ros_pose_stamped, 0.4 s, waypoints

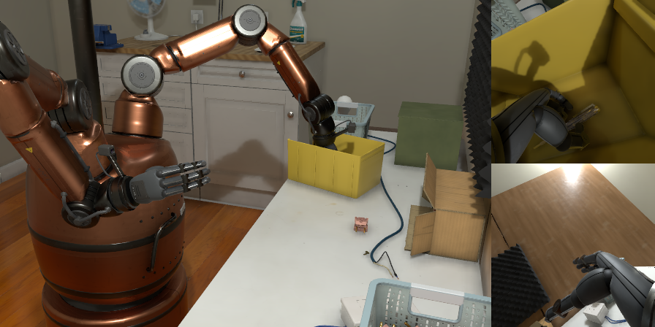R 388 -278 257, 69 71 16, 65 -70 31, 81, tips 13 -10 103, 18 89 104, 3 90 105, -11 90 102. L 546 331 16, 27 -47 -84, -1 -87 49, 18, tips 14 -19 91, 14 -61 91, 5 -38 59, -8 -34 53. Camera 764 -1053 585, -32 88 -35, 94 34 0
right_pose: {position: {x: 0.3884, y: -0.2783, z: 0.2573}, orientation: {x: -0.549, y: -0.346, z: -0.739, w: 0.180}}
right_gripper: {position: 0.0806}
right_thumb: {thumb_x: 0.0125, thumb_y: -0.0103, thumb_z: 0.1033}
right_index: {index_x: 0.0178, index_y: 0.0890, index_z: 0.1043}
right_middle: {middle_x: 0.0033, middle_y: 0.0896, middle_z: 0.1053}
right_ring: {ring_x: -0.0106, ring_y: 0.0899, ring_z: 0.1022}
left_pose: {position: {x: 0.5461, y: 0.3315, z: 0.0155}, orientation: {x: 0.959, y: 0.031, z: 0.131, w: 0.251}}
left_gripper: {position: 0.0178}
left_thumb: {thumb_x: 0.0137, thumb_y: -0.0191, thumb_z: 0.0908}
left_index: {index_x: 0.0138, index_y: -0.0613, index_z: 0.0907}
left_middle: {middle_x: 0.0053, middle_y: -0.0376, middle_z: 0.0592}
left_ring: {ring_x: -0.0081, ring_y: -0.0338, ring_z: 0.0533}

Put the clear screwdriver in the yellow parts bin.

right_pose: {position: {x: 0.3885, y: -0.2780, z: 0.2574}, orientation: {x: -0.548, y: -0.346, z: -0.740, w: 0.180}}
left_pose: {position: {x: 0.5460, y: 0.3315, z: 0.0524}, orientation: {x: 0.958, y: 0.032, z: 0.131, w: 0.252}}
left_gripper: {position: 0.0446}
left_thumb: {thumb_x: 0.0129, thumb_y: -0.0022, thumb_z: 0.0988}
left_index: {index_x: 0.0122, index_y: -0.0827, index_z: 0.0988}
left_middle: {middle_x: 0.0053, middle_y: -0.0367, middle_z: 0.0620}
left_ring: {ring_x: -0.0081, ring_y: -0.0341, ring_z: 0.0549}
